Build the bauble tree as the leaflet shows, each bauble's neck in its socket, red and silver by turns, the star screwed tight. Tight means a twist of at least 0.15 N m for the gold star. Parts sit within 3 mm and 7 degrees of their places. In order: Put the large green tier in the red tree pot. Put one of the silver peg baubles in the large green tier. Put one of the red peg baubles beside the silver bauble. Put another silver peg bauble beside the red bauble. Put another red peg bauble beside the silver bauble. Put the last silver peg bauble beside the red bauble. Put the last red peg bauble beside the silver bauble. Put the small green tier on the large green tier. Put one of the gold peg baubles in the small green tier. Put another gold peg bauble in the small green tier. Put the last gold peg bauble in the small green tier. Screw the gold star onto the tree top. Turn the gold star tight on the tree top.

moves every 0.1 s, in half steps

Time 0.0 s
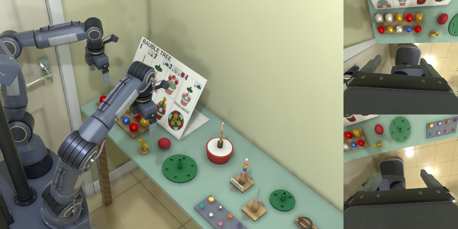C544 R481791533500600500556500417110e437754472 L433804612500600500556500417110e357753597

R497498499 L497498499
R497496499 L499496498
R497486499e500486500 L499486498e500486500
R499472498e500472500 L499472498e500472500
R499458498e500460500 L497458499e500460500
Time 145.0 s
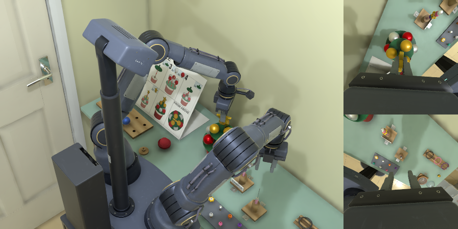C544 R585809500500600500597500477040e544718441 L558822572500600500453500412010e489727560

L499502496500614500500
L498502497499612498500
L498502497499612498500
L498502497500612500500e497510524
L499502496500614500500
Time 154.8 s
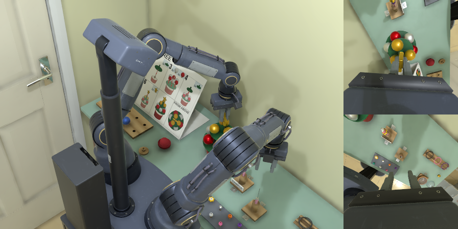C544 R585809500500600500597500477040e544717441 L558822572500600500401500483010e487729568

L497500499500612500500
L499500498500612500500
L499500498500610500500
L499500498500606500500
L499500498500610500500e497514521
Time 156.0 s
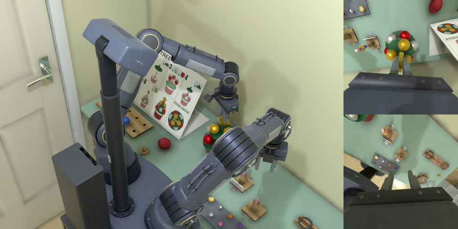C544 R585809500500600500597500477040e544718441 L558822572500600500457500590010e485734577

L499500498500498500540
L499500498500498500540
L497500499500498500540
L497498499500500500535
hold
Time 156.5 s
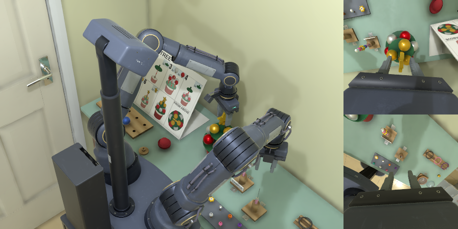C544 R585809500500600500597500477040e544718441 L558822572500600500456500590056e485734577

L497498499
hold
L497500499500492500500
L497498499500456500500
L497498499500418500500
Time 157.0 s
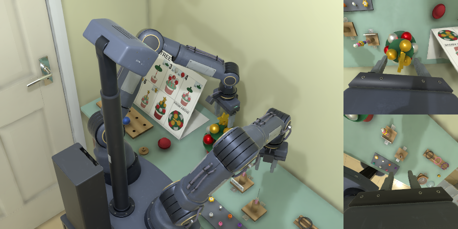C544 R585809500500600500597500477040e544718441 L558822572500600500439500579074e486734576

L497496499500394500500
L498498501500390500500
L500498500500390500500
L499498498500390500500
L497498499502390499500
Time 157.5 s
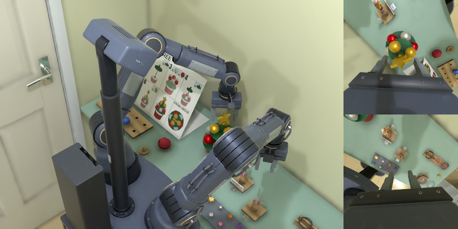C544 R585809500500600500597500477040e544718441 L558822572500600500400500494074e487730570

L496498501502392499500
L497500499500390500500
L499500498500390500500
L499500498500392500500
L497498499500392500500
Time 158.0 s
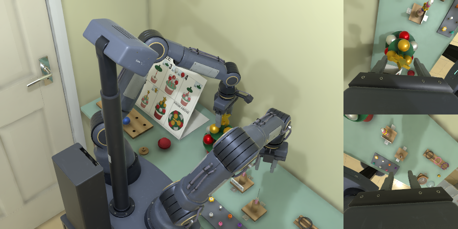C544 R585809500500600500597500477040e544718441 L558822572500600500450500413074e489727563

L497498499500390500500e511492466
L497498499499392498500
L497498499499390498500
L497498499500392500500
L497498499500392500500
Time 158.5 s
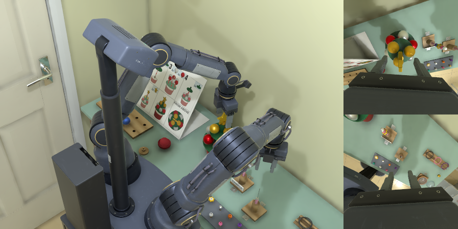C544 R585809500500600500597500477040e544717441 L558822572500600500544500410074e491726554

L497498499500390500500
L498500501500390500500
L498500501500390500500e518502459
L497500499500390500500
L497498499500392500500
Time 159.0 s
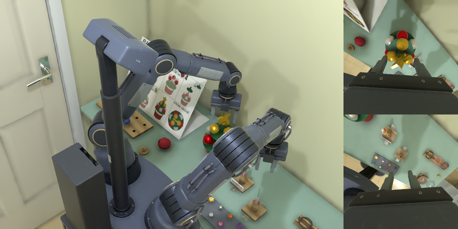C544 R586809499500600500597500477040e544717441 L558822572500600500599500486074e495725545

L497498499499392498500
L498498501499390498500
L497500499500390500500
L497500499500390500500
L497498499500392500500
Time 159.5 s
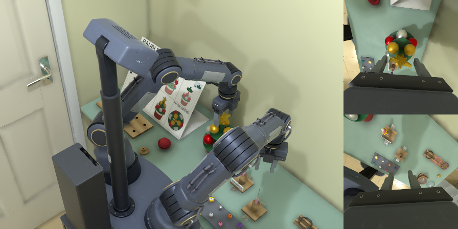C544 R586809499500600500597500477040e544717441 L558822572500600500566500575074e498727535

L497498499500390500500
L497498499500392500500
L497500499500392500500
L498500501500392500500e523524458
L498500501500398500500
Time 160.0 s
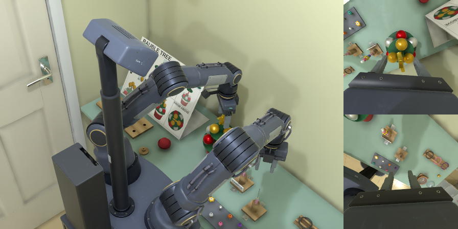C544 R585809499500600500597500477040e544717441 L558822572500600500475500597074e503731526

L498498501502434499500
L496498501500474500500
hold
L497498499500500500500
hold
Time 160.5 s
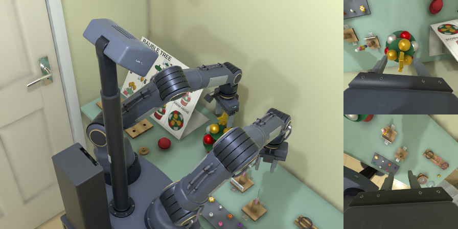C544 R586809499500600500597500477040e544718441 L558822572500600500456500590074e505733522

hold
L497500502500500500460
L497500502500500500460
L497500499500500500460
L497498499
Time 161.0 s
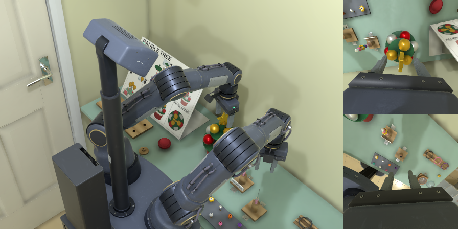C544 R586809499500600500597500477040e544718441 L558822572500600500456500590074e505733522

L497498499
hold
hold
L497498499499500498460
L497498499499500498460
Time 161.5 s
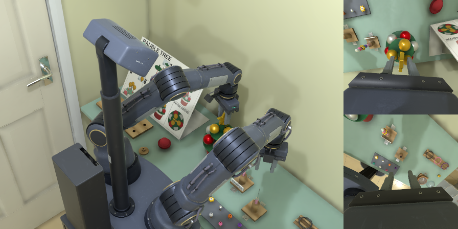C544 R586809499500600500597500477040e544718441 L558822572500600500456500590034e505733522

L497500499500500500465
hold
hold
hold
L497498499
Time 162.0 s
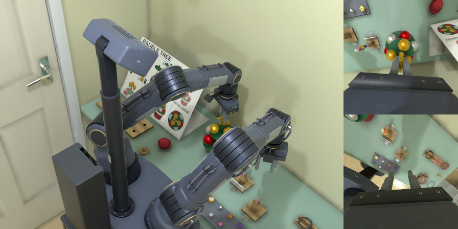C544 R585809500500600500597500477040e544718441 L558822572500600500456500590010e505733522

L499498498500508500500
L499498498500544500500
L499500498500584500500
L497500499500606500500
L497500499499610498500
